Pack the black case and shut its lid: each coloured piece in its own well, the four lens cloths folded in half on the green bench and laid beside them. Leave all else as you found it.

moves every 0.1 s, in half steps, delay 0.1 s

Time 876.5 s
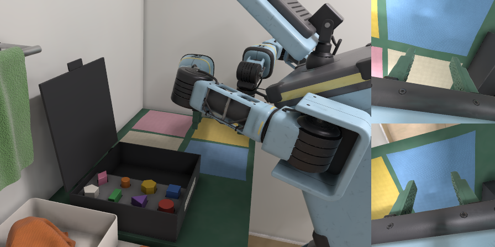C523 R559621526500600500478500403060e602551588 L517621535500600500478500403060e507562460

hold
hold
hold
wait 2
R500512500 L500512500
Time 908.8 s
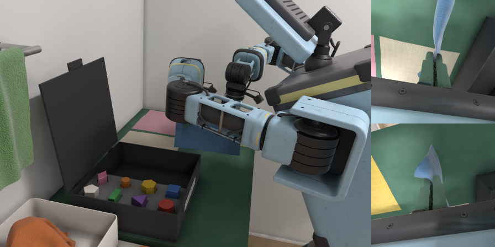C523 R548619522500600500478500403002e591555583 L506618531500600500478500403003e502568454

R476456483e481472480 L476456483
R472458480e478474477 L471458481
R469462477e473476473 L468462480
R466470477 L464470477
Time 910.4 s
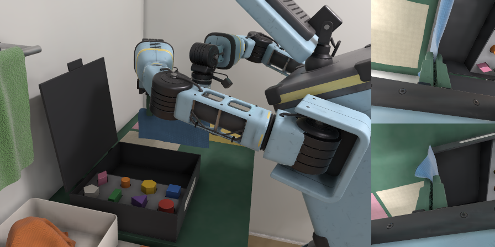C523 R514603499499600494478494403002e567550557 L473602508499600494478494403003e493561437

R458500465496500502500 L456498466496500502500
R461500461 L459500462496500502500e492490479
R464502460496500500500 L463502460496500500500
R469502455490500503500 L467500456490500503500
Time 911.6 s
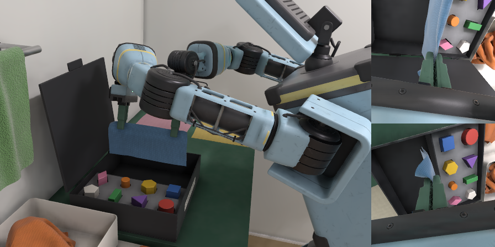C523 R497604468493594468479467408002e556558538 L456603477493594468479467408003e491553425

R495500476492500502500 L493500477492500502500e501490493
R498500487 L497500488e501494497
L498498496
hold
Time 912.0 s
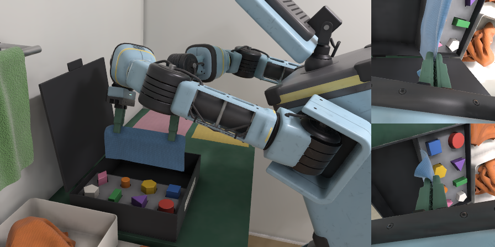C523 R496604464492593464479463410002e555559537 L455603473492593463480463410003e491552423

hold
hold
hold
hold
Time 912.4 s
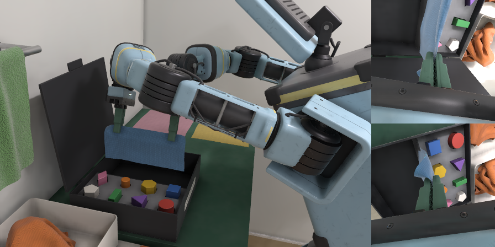C523 R496604464492593464479463410002e555559537 L455603473492593463480463410003e491552423

hold
hold
R502508499 L498506501
R502514499 L499514503
R501524502 L499524503501500502500
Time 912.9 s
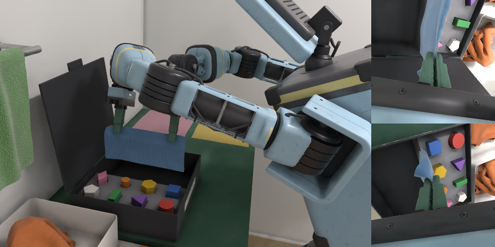C523 R496606464492593464479463410002e555560537 L455604473493593463480463410003e491552424

R502530504 L502528504
R502534504 L501532502
R502534504502500499500 L500534504501502502500
R502534504 L500536504
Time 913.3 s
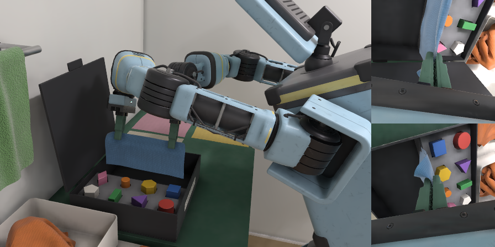C523 R496612465492593464479463409002e555564538 L455611474492593464480463409003e490556423

R503534501 L501534502503500501500
R501536502502500499500 L501536502
R501534502 L499534503502500499500
R501534502502500499500 L500534504504502498500
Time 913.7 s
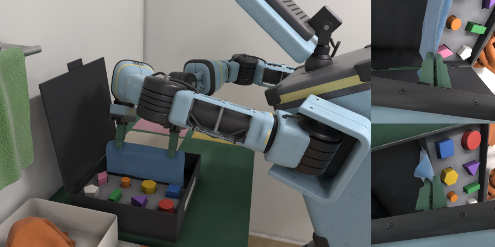C523 R496620465492593465479464409002e555567538 L455619474492593465480464409003e489560423

R502536504504500498500 L501534502
R502536504 L501534502503500501500e499508498
R501534502502500499500 L502536504503500501500
R501534506504500500500 L502534508506500499500
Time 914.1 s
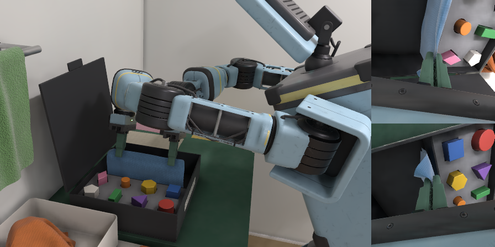C523 R496627466493594467479466408002e554571538 L455626475492594467479466408003e489562423

R503534510508500498500 L503536510508500498500
R505530515510500497500 L503532514510500497500
R505530520512500496500 L505530520512500496500
R507530523512500496500 L505528524512500496500
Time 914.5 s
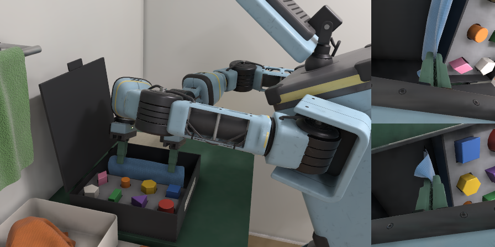C523 R497634469494596474479473406002e554572537 L456633478494596474479473406003e488567423

R507528523512500497500 L505528524513500498500
R506528526514500497500 L505526524513500498500
R506526526514500497500 L505526524514500497500
R506526526512500496500 L506526526513500496500
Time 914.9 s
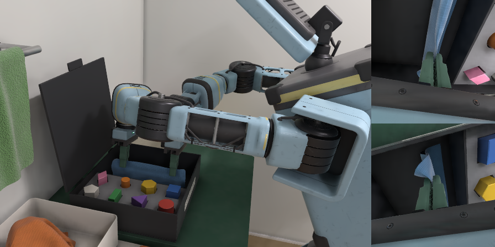C523 R498640474496599483478483404002e554573537 L457639484495598483478482404003e488570423

R506526526512500497500 L506528526512500497500
R506526526512500497500 L507526528513500498500
R506524526512500497500 L507526528513502498500
R507522528512500496500 L506524526510502497500
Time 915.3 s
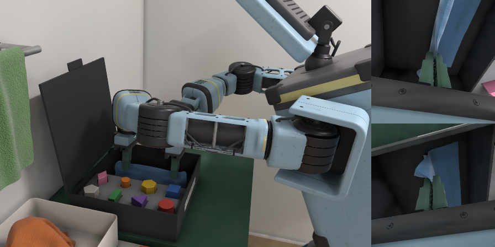C523 R500646480499600491478491403002e554574537 L458644489498600492478492403003e488575424

R507522528510500497500 L506522526510500497500
R506520526508500498500 L508520525508498498500e503508510
R506518522506500499500e500498504 L506516522508500498500e502506513
R504512518506500499500 L504512518
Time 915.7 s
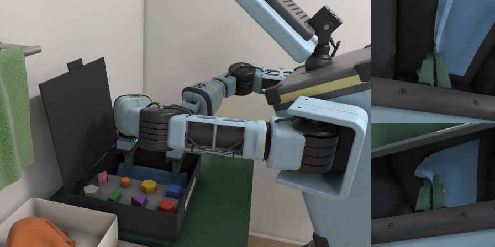C523 R501650485500600498478498402002e554575538 L460649495499600498478498403003e489577426

R502506513 L502508513504500500500
R503506505502500499500
R501502502 L501502502
hold
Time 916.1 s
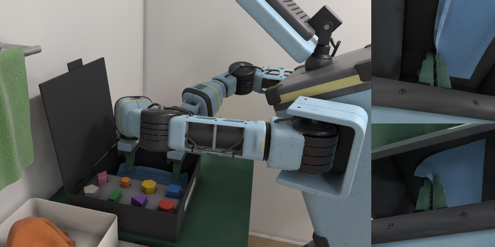C523 R501651487500600500478500402002e554574538 L460650496499600500478500402003e489578427

hold
hold
R500498504500500500514 L502498504499500498513
R500496509500500500518 L504496507501500497518
R502492513 L504492512
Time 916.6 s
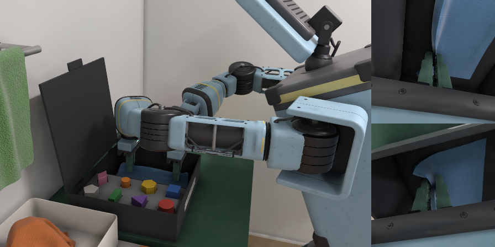C523 R501651488500600500478500402020e555574539 L461650497500600500478500402019e489578428

R503488512 L503490512
R504484512 L504484512
R503482510 L503482510
R501480506 L502480508
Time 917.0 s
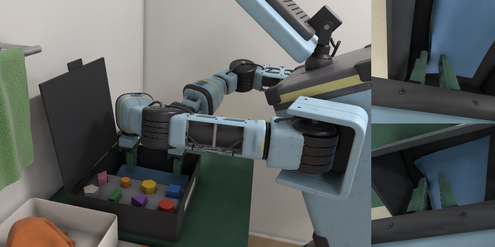C523 R502648490500600500478500402020e555572541 L461647499500600500478500403021e490577430

R500478504 L500478504
R502474504 L499472503
R502468504 L499466503
R501458502 L501458502
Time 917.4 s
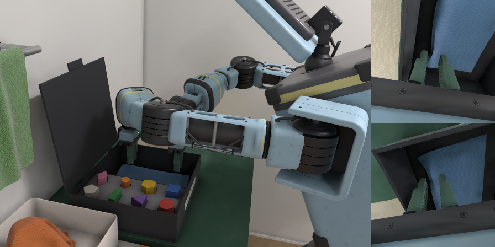C523 R502642491500600500478500402020e556569543 L461641500500600500478500403021e490574430

R500450500 L500450500
R500446500 L500446500e499466503
R500444500 L500446500
R500452500 L501452502
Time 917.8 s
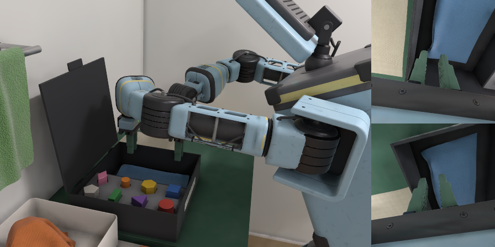C523 R502631491500600500478500402020e557563543 L461630500500600500478500403021e490568429

R500462500 L500462500
R500480500 L500480500
hold
hold
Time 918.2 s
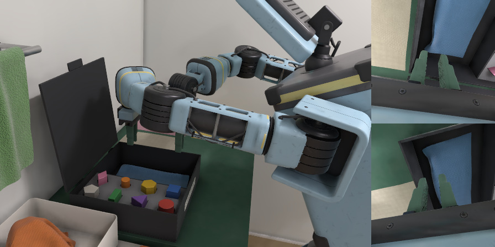C523 R502626491500600500478500402020e557560543 L461624500500600500478500403021e490566429

hold
R508500512
R519500524
R531498540
R539498552e532482556 L500500500
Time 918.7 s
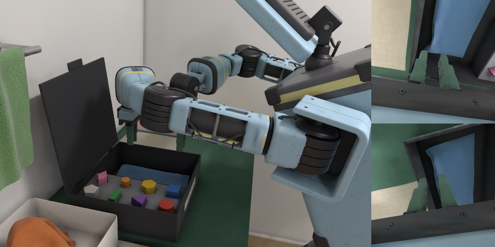C523 R505626495500600500478500402020e560560549 L461624500500600500478500403021e490566429

R543500559e539480561
R546500562502500499500e542492562
R544502563e543496561
R543506564
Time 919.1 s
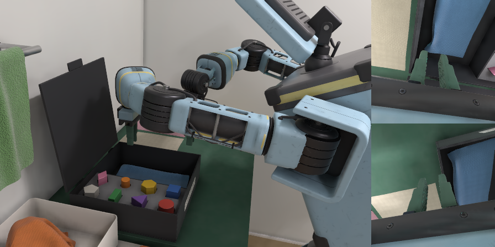C523 R514625507500600500478500402020e568557562 L461624500500600500478500403021e490566429

R540510567
R537514566
R535518567500500500500
R534518568
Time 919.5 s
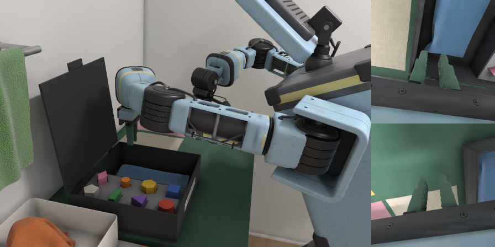C523 R522628522500600500478500402020e579558574 L461625500500600500478500403021e490566429

R532518569e549506541
R532520569e550506538
R533518566e551506535
R535520567
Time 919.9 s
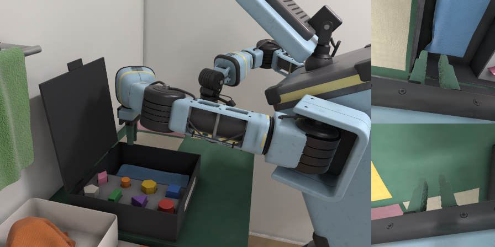C523 R529632536500600500478500402020e590560583 L461625500500600500478500403021e490566429

R534516568
R534520570 L500500500
R534520568502500499500
R533520566
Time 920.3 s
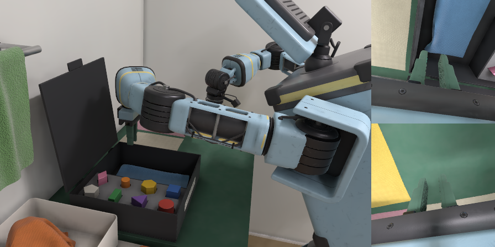C523 R537636551500600500478500402020e602563590 L461624500500600500478500403021e490566429

R533518566e549506518
R534520568
R531526567
R529536559
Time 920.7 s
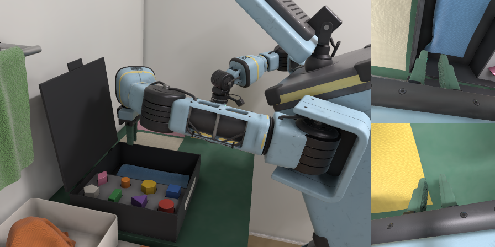C523 R543640565500600500478500402020e613565594 L461624500500600500478500403021e490566429

R519546539
R510552520
R504546507
R501532502
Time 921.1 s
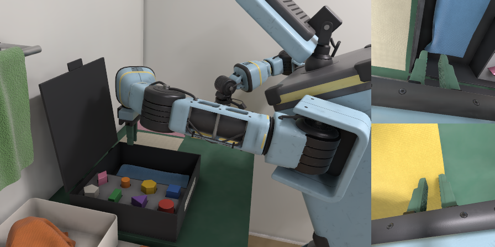C523 R547650573500600500478500402020e615570595 L461624500500600500478500403021e490566429

R500518500
hold
hold
hold
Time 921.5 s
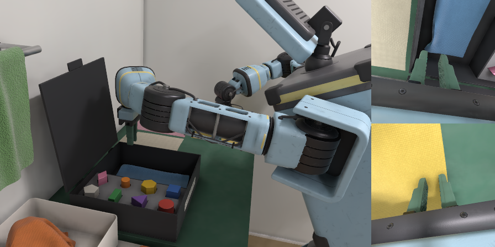C523 R547654573500600500478500402020e615571595 L461624500500600500478500403021e490566429

hold
R500502500
R500504500
R500506500
hold
R500504500
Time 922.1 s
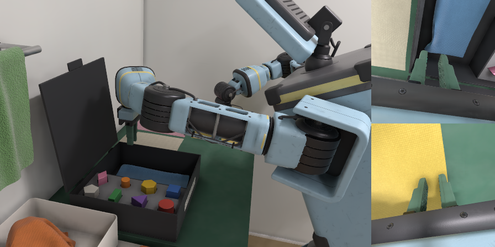C523 R547654573500600500478500402020e615572595 L461624500500600500478500403021e490566429

R500504500
R500506500
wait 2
R498506496
R496504488
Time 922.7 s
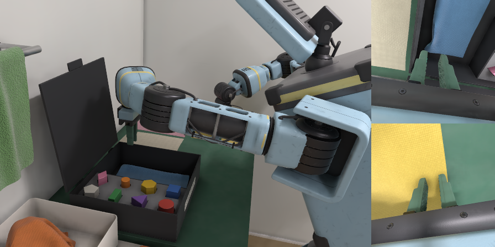C523 R547655573500600500478500403020e615572595 L461624500500600500478500403021e490566429

R493504477
R492504466
R491504460
R490504458
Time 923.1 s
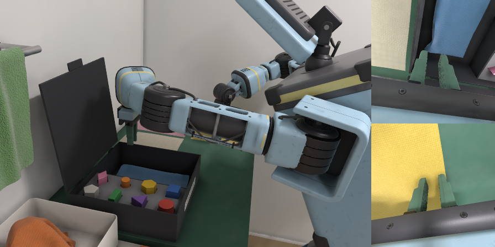C523 R546655567500600501478501403020e611572594 L461624500500600500478500403021e490566429

R490504456
R490504456
R490504453498498501500
R491504455
